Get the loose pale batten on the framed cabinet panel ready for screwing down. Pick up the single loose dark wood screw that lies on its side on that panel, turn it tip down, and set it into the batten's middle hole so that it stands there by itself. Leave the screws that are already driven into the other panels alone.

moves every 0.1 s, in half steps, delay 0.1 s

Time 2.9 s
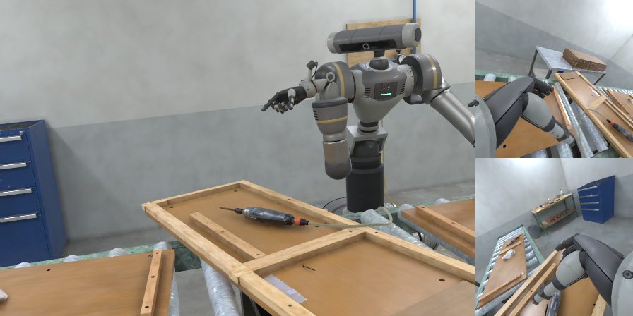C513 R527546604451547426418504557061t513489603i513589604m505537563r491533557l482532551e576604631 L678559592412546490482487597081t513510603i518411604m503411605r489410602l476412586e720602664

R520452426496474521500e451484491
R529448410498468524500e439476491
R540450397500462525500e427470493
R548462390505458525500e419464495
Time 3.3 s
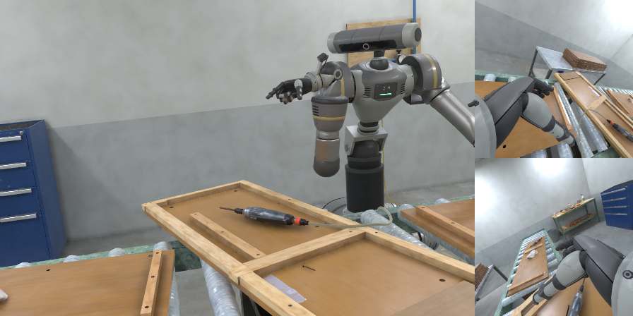C513 R534535585462538416408489537061t513489603i513589604m505537563r491533556l482532551e563599629 L678559592412546490482487597081t513510603i518411604m503411605r489410602l476412586e720602664

R552480385510456522500e412458499
R551504388517458518500e409452506
R541528398524462514500e407448511
R525552410530468508500e410444516
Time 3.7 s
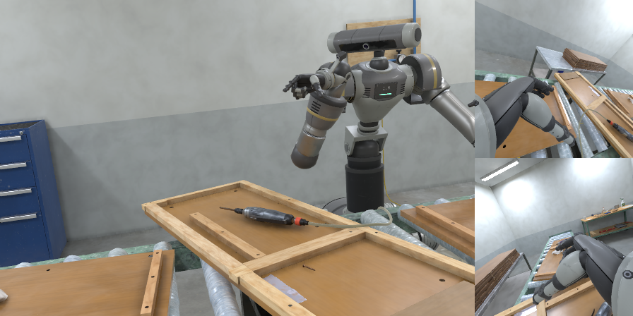C513 R545536562481544412404474507061t513489603i513589604m505537563r491533556l482532551e544589630 L678559592412546490482487597081t513510603i518411604m503411605r489410602l476412586e720602664

R503574425536478503500e414442523
R480586445537488497500e422440528
R461588467537496493500e428442532
R449586483536502491500e437446531
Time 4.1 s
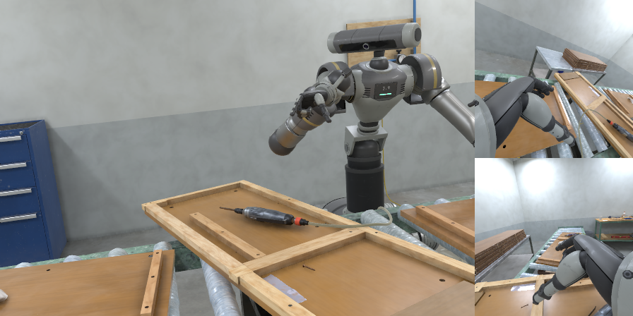C513 R542553550490566425404475491061t513489603i513589604m505537563r491533556l482532551e528577635 L678559592412546490482487597081t513510603i518411604m503411605r489410602l476412586e720602664

R441578494531508489500e448452530
R443564505525510491500e459460528
R450546510520510491500e470468524
R465532511515508494500e481478515
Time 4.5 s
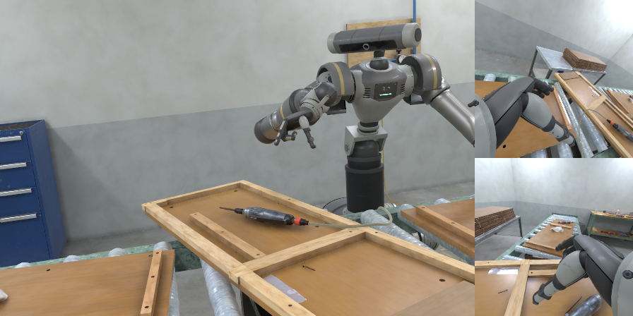C513 R531568550491580440402483493061t513489603i513589604m505537563r491533556l482532551e519568641 L678559592412546490482487597081t513510603i518411604m503411605r489410602l476412586e720602664

R481518506507506496500e489488509
R492508502502502499500
hold
hold
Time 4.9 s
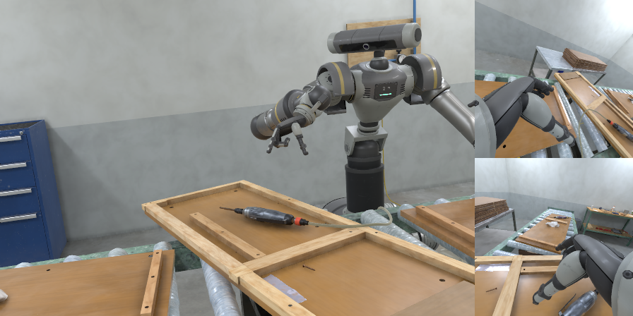C513 R528570551491582443401485495061t513489603i513589604m505537563r491533556l482532551e517566642 L678559592412546490482487597081t513510603i518411604m503411605r489410602l476412586e720602664

hold
R502502471507490501500t500502501i500498501 L528500505
R502504443515480503500t500506501i500495501 L554500511
R503508429520476503500t500508501i500492500 L561502511
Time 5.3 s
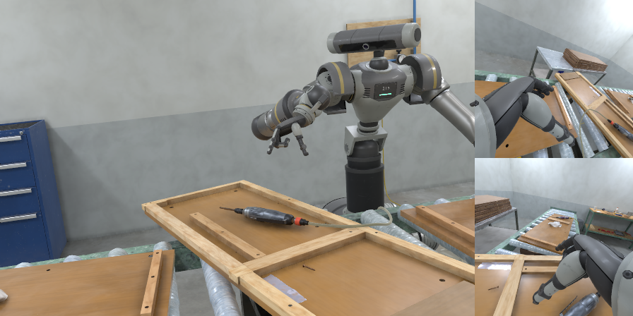C513 R528571546494585447402485487058t513491604i513586605m505537563r491533556l482532551e520567638 L684559593412546490482487597081t513510603i518411604m503411605r489410602l476412586e723601666

R500514427520474503500t500510496i500490495 L549500509
R500518427519474501500t500509494i500490490 L528500505
R499520429517476502500i500491487
R500522440515480503500i500491491
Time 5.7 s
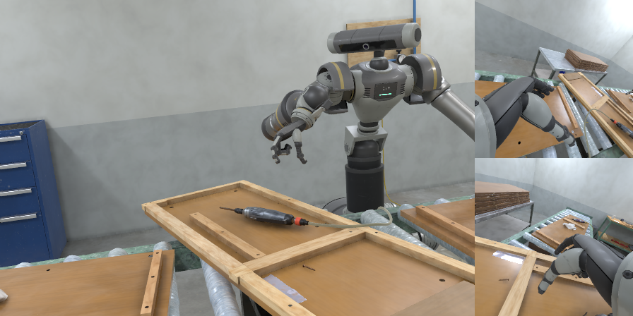C513 R528575531502591460406487467033t517508603i513572596m505537563r491533556l482532551e529566628 L691559594412546490482487597081t513510603i518411604m503411605r489410602l476412586e726601668

R500518456510484501500t496495494i500491495
R501510477505490501500t499496491i501490499 L498498501
Rt499500488i501490500
Rt499505491i501490500
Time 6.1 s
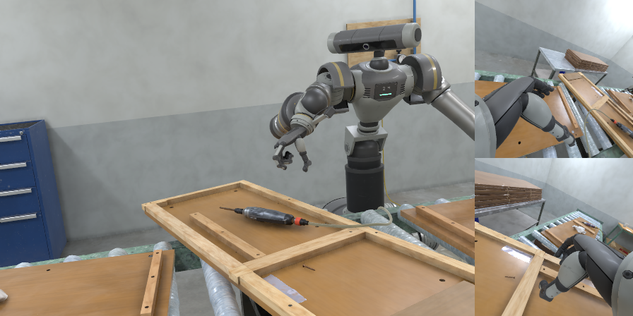C513 R529577525504594465410488459030t513506597i514560592m505537563r491533556l482532551e533565624 L691559594412546490482487597081t513510603i518411604m503411605r489410602l476412586e726601668

R500500500t500508494i500495500
Rt501510497i501496500
Rt501510499i500498500
Rt501511500
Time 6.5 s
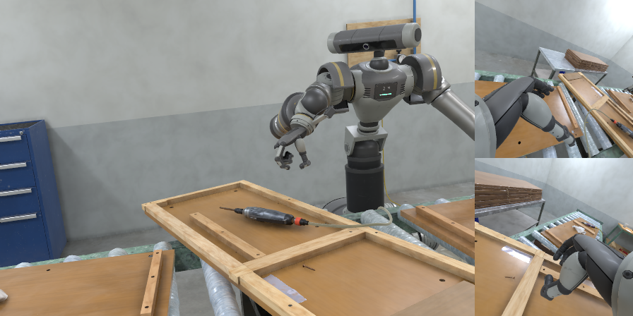C513 R529577525503594465410488459016t513516591i515554592m505536563r491533556l482532551e533565624 L691559594412546490482487597081t513510603i518411604m503411605r489410602l476412586e726601668

Rt501510500
Rt500503498i501493497m500500499r500501498l500501499
Rt500497500i500499500m500500499r500501499
Rt500499500m500501500
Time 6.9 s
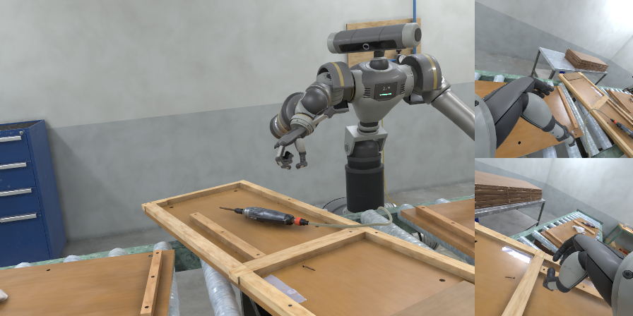C513 R529577525503594465410488459008t514523590i515550591m505536562r491534555l482533550e533565624 L691559594412546490482487597081t513510603i518411604m503411605r489410602l476412586e726601668

R501508497t501503501m500500501 L502508499
R501528497502500499500t501504500i500501500e508538491 L501526495503500501500e520514507
R501550495504500500500t501508497i502492496m500500499r500500499l500500499e511574482 L501546493e539528508
R503568494t500501500i500501500m500500499r500500501l500499500e510594481 L502560492504500500500e546540508
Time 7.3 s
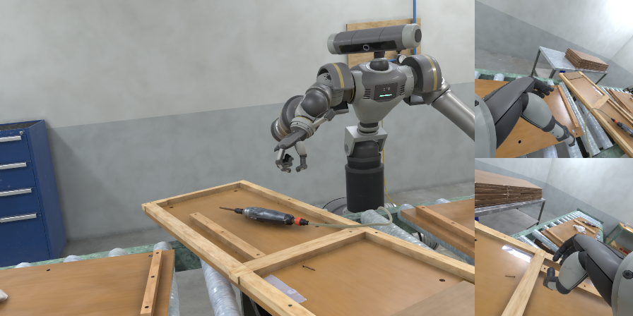C513 R529584525504594466409489459005t515526590i515551591m505537562r491534555l482533550e534573623 L691565594412546491482485597081t513510603i518411604m503411605r489410602l476412586e730604670

R500562496m500501500e507594484 L501560495e543540510
R498544504m500500501r500500501e505582485 L499544503e538536506
R499536503e503572485 L500538504e534534504
R502536499e504570484 L500536500e533532502
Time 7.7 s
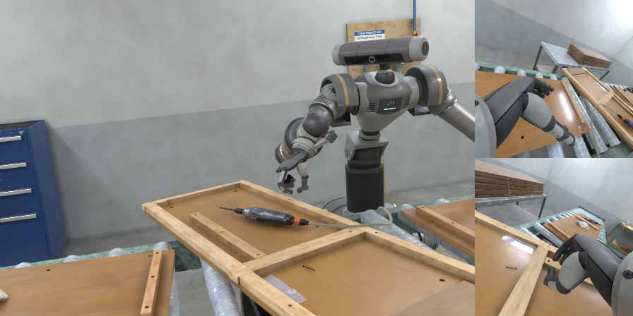C513 R529595524504594467410489459006t514526591i515553592m505537563r492534556l482532550e536591620 L691576593412547491482484597081t513510603i518411604m503411605r489410602l476412586e738612671

R500534500e508570482 L501534502e536528503
R499524503e512570481 L499526505498500501500e540520505
R498512504497500499500e515566478 L499516505496500500500e543510503
R499498503496500500500e518548478 L499504505e540494505
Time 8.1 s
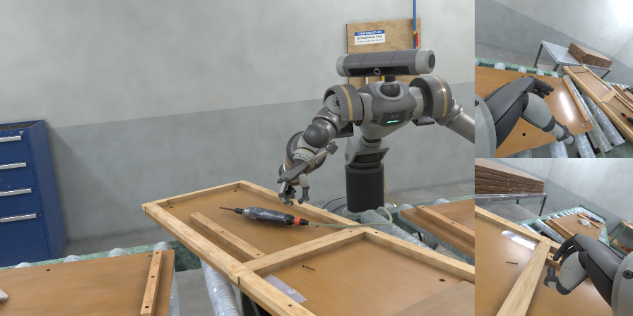C513 R529601524504594466409489459006t514526591i515553592m505537563r492534556l482532550e538606615 L691582594412546490482485597081t513510603i518411604m503411605r489410602l476412586e746617672

R499492503e514522488 L500494504e524488505
Le507492505
hold
L500508496500500500500
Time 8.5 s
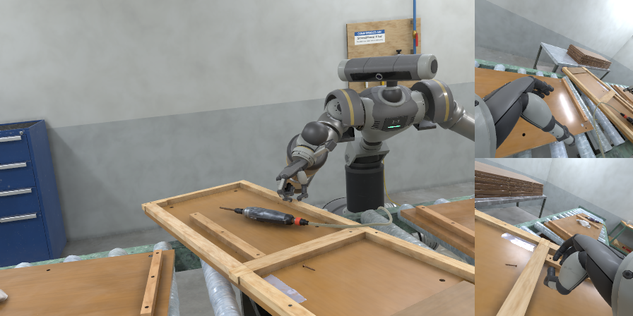C513 R528599525504593464409488459006t514526591i515553592m505537563r492534556l482532550e540609614 L691581595412546490482486597081t513510603i518411604m503411605r489410602l476412586e750615673

R502506496
R502512478506492499500
R501526453514482501500
R501542433518476504500
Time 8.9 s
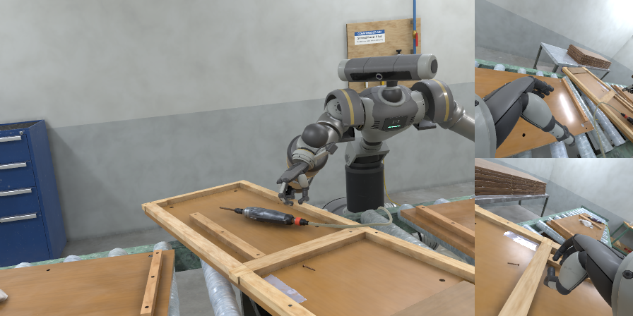C513 R529602520506595470412490453006t514526591i515553592m505537563r492534556l482532550e541607611 L691582594412546490482487597081t513510603i518411604m503411605r489410602l476412586e749615673

R501548428520474503500 L500502500
R502552430519474501500
R502556435517476502500
R502552446515480503500
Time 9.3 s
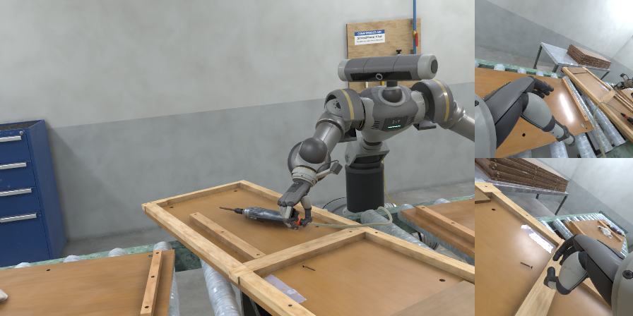C513 R529613506509599485423497437006t514526591i515553592m505537563r492534556l482532550e548599602 L691582594412546490482487597081t513510603i518411604m503411605r489410602l476412586e749615673

R501540461513484502500
R500524479507490501500
hold
hold
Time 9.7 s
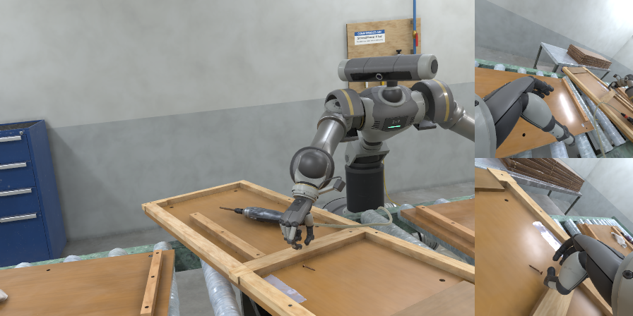C513 R529619501509599492428501431006t514526591i515553592m505537563r492534556l482532550e552593598 L691582594412546490482487597081t513510603i518411604m503411605r489410602l476412586e749615673

hold
R502524496
R505544493498500501500
R505550493
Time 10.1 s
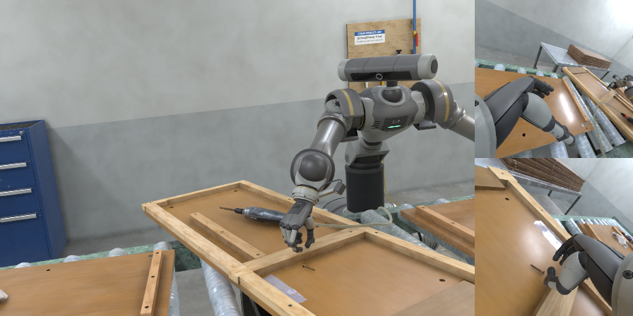C513 R530624500508599491428500431006t514526591i515553592m505537563r492534556l482532550e553595598 L691582594412546490482487597081t513510603i518411604m503411605r489410602l476412586e749615673

R501542497
R500530500
R500524500
R502518499
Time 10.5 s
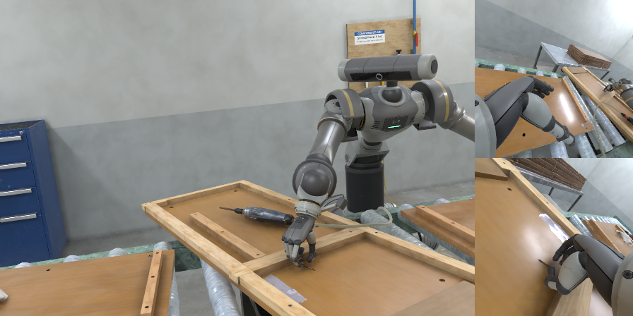C513 R530631500508599491428500431006t514526591i515553592m505537563r492534556l482532550e554597598 L691582594412546490482487597081t513510603i518411604m503411605r489410602l476412586e749615673

R502512499
R500506500
hold
hold
hold
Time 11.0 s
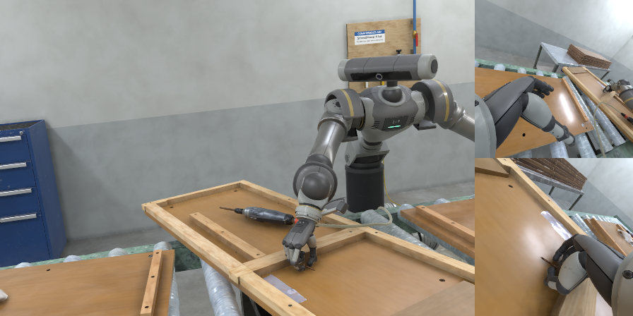C513 R530632500508599491428500431006t515526590i515553592m505537563r492534556l482532550e555597598 L691582594412546490482487597081t513510603i518411604m503411605r489410602l476412586e749615673

hold
Rt500503500i500498500
Rt500506500i501495500
hold
Ri500495500
Ri500495500
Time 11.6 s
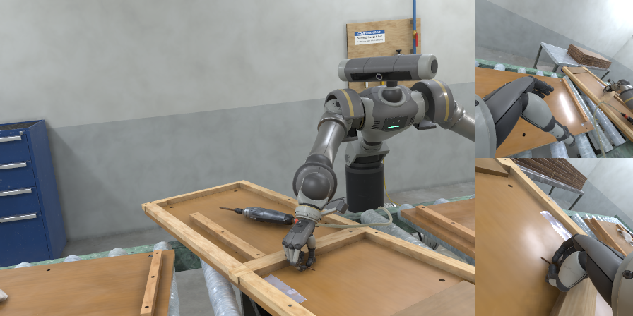C513 R530632500508599491428500431000t515532590i516548592m505537563r492534556l482532550e554597598 L691582594412546490482487597081t513510603i518411604m503411605r489410602l476412586e749615673

Rt500502500i500495500
R500504500t500503500i501495500
Rt500499500i500499500
Rt500502498i500498498m500500498r500500498l501501499
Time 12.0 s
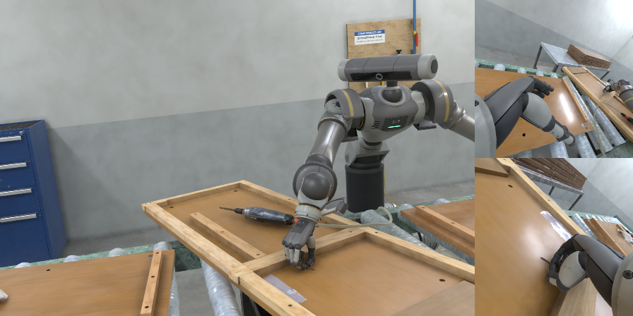C513 R530632500508599491428500431000t515532591i516545592m505537563r492534556l482532550e554597598 L691582594412546490482487597081t513510603i518411604m503411605r489410602l476412586e749615673

Rt500503498i500498498m500500497l501501498
R502502499i501497498r500500497
Rt500504499m500500497l501500498
Rr500500498l500500498
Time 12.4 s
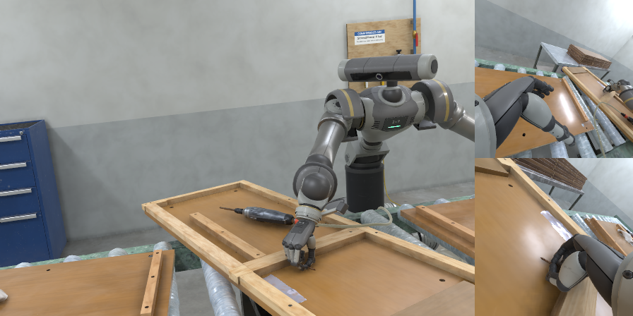C513 R530632500508599491428500431000t514533590i516544591m505537559r492534553l482533548e555597598 L691582594412546490482487597081t513510603i518411604m503411605r489410602l476412586e749615673

hold
Rt501503499i500497499m500500497r500500498l500500498
R500500500
R500494500r500500498l500501498
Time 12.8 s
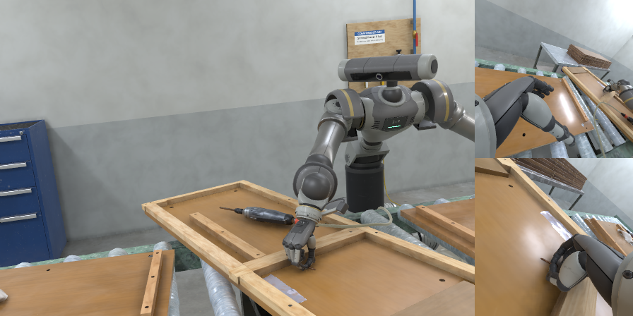C513 R530632500508599491428500431000t515533590i516544591m505537556r492534551l482533545e555597598 L691582594412546490482487597081t513510603i518411604m503411605r489410602l476412586e749615673

R500486500m500501498r500501498
R499472498
R500468500
R500478500
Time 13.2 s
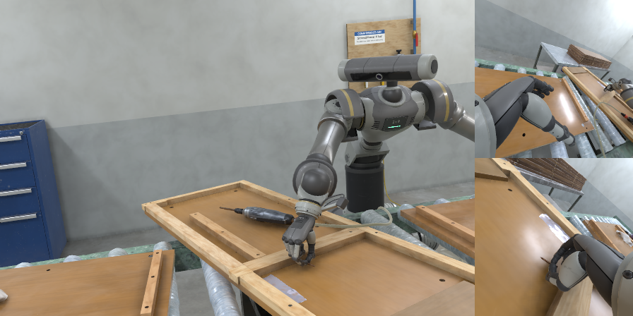C513 R530627500508599491428500431000t515533590i516544591m505538554r492535549l482534544e554596598 L691582594412546490482487597081t513510603i518411604m503411605r489410602l476412586e749615673

Rt501504498r500501499
hold
hold
R488478511509496511500
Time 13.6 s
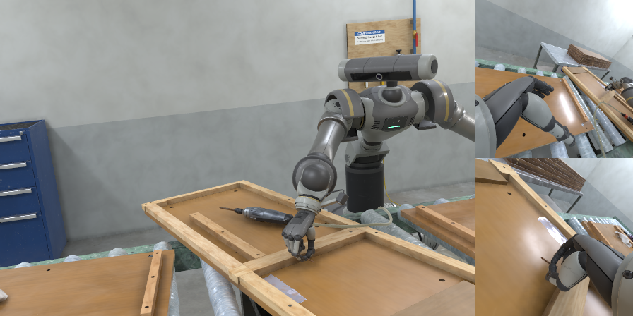C513 R530626499508599491428500431000t515533590i516544591m505538554r492536548l482534544e554595598 L691582594412546490482487597081t513510603i518411604m503411605r489410602l476412586e749615673

R477458525520494523500
R464450539524492530500
R454456549526492529500
R444464559526494529500
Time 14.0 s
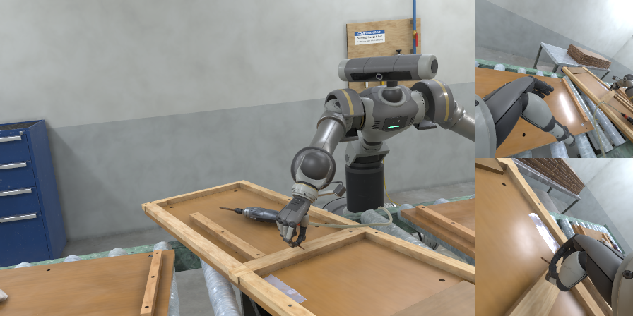C513 R522617508489599507432498427000t515533590i516544591m505538554r492536548l482534544e550593599 L691582594412546490482487597081t513510603i518411604m503411605r489410602l476412586e749615673

R436466566524494530500
R431472574526494529500
R428478576526494529500
R427484578526494529500
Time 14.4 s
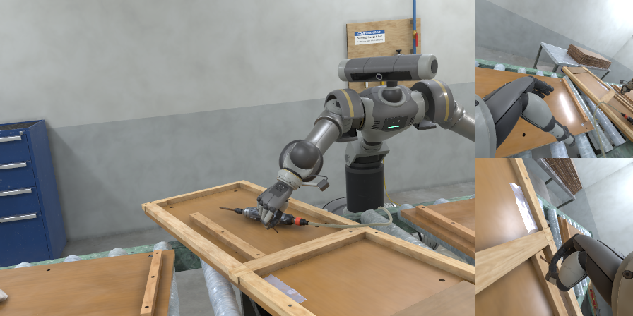C513 R507611523467591523436497423000t515533590i516544591m505538554r492536548l482534544e539594606 L691582594412546490482487597081t513510603i518411604m503411605r489410602l476412586e749615673

R425490579523494528500
R425496579523492528500
R427502578526492529500e436492566
R431510574526494529500e443486565
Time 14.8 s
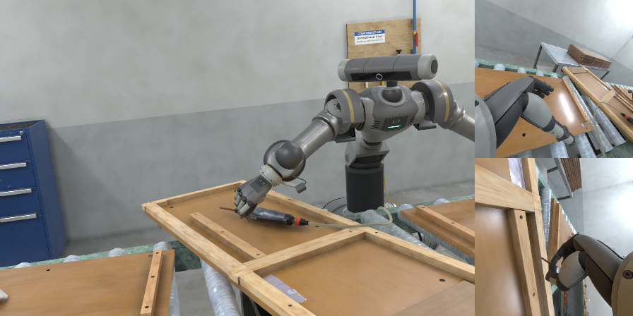C513 R491609541447577536441497419000t515533590i516544591m505538554r492536548l482534544e525595620 L691582594412546490482487597081t513510603i518411604m503411605r489410602l476412586e749615673

R436518569526494529500
R444526559525494527500
R453532550523494528500
R464534539521494525500
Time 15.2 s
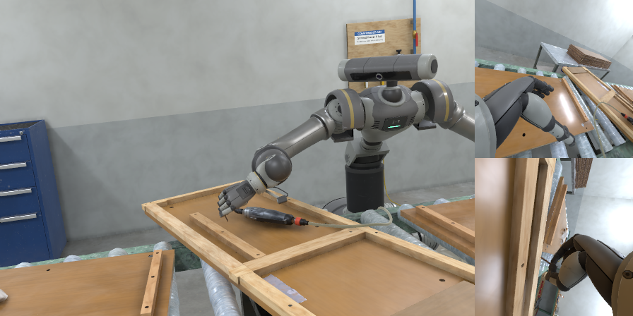C513 R478613554431556545445500416000t515533590i516544591m505538554r492536548l482534544e516592632 L691582594412546490482487597081t513510603i518411604m503411605r489410602l476412586e749615673

R475530525518496520500
R489518513510498513500
R498508504
R500500500500500500500
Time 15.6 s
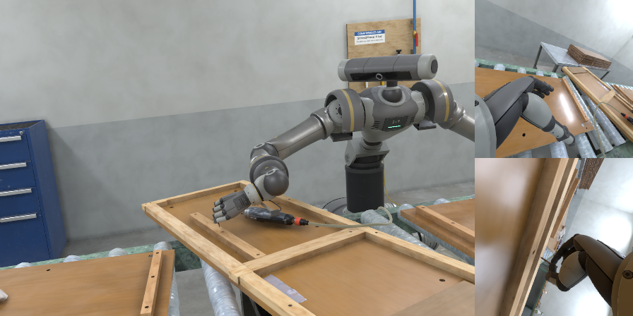C513 R474617558424544548447501415000t515533590i516544591m505538554r492536548l482534544e515592635 L691582594412546490482487597081t513510603i518411604m503411605r489410602l476412586e749615673

hold
hold
hold
R503510498
R505520497
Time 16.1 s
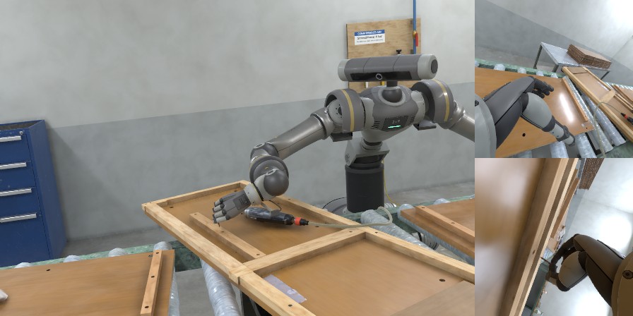C513 R475618557425545548447501415000t515533590i516544591m505538554r492536548l482534544e515593635 L691582594412546490482487597081t513510603i518411604m503411605r489410602l476412586e749615673

R505520497
R502512496
R503510498
R503510498
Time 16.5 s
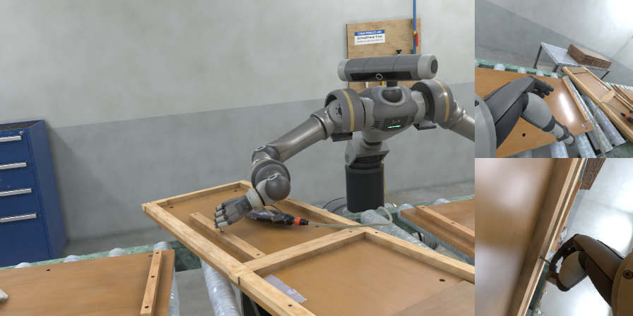C513 R475621557425545548447501415000t515533590i516544591m505538554r492536548l482534544e516594634 L691582594412546490482487597081t513510603i518411604m503411605r489410602l476412586e749615673

R505510497
R507508496
R508508498t500503498
R506506499i500498499m500499501r500500501
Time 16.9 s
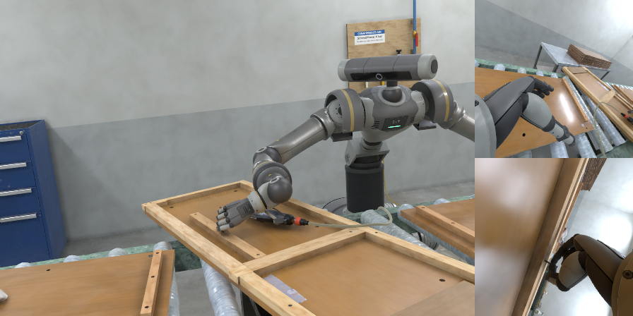C513 R477623556425545548447502415000t515533590i516544591m505538554r492536548l482534544e517596633 L691582594412546490482487597081t513510603i518411604m503411605r489410602l476412586e749615673

R505506497t500502499m500499502l500500501
R505506497r500499502
R503504498
Rm500500501l501500501
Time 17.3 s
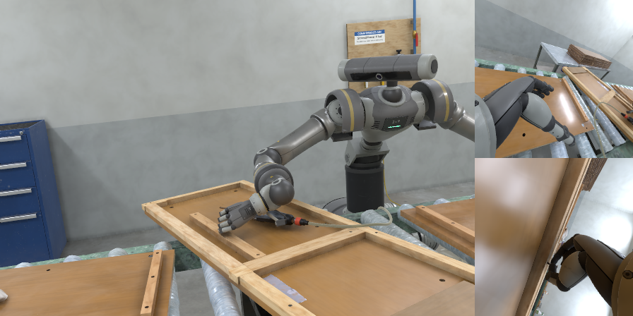C513 R478624556425545548447502415000t515533590i516545592m505537556r492535550l482534545e517596633 L691582594412546490482487597081t513510603i518411604m503411605r489410602l476412586e749615673

hold
hold
Rt500501499i500499499
Rt499500500i500499500l499500500
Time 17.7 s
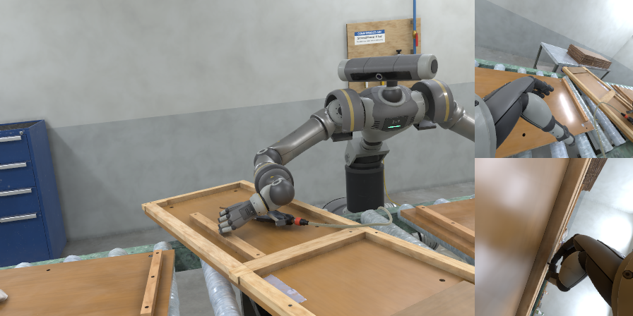C513 R478624556425545548447502415000t515533590i516545592m505537557r492535551l482534546e517596633 L691582594412546490482487597081t513510603i518411604m503411605r489410602l476412586e749615673

Rt500499500i500501500
Rt500499500
Rt501498500i500502500
Rt500495500i499505500m500500502r500500502l501500501
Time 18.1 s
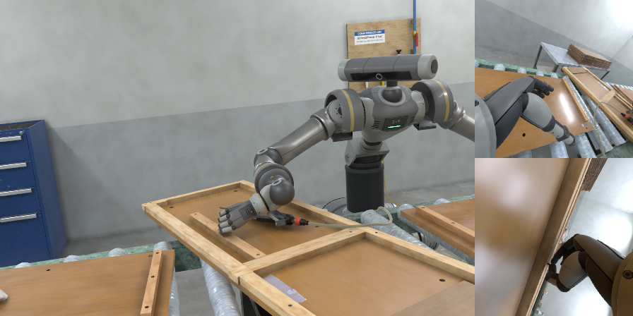C513 R478624556425545548447502415000t515531590i516546592m505537557r492535551l481534546e517596633 L691582594412546490482487597081t513510603i518411604m503411605r489410602l476412586e749615673

Rt500493500i499508500r500499502
Rr500499504l500500501
Rt500497500m500500502l500500501
Rm500500504l500500501
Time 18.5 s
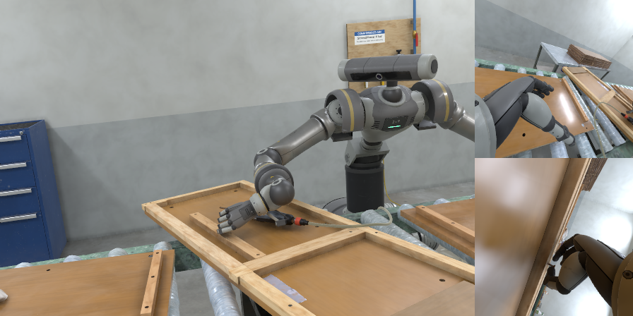C513 R478624556425545548447502415007t515525590i515553592m505537559r492534554l482534547e517596633 L691582594412546490482487597081t513510603i518411604m503411605r489410602l476412586e749615673

R507492496r500500501l500500501
R516480491l501499503
R527460482t499497500i499504500
R536438478t499493501i499507500l500500501
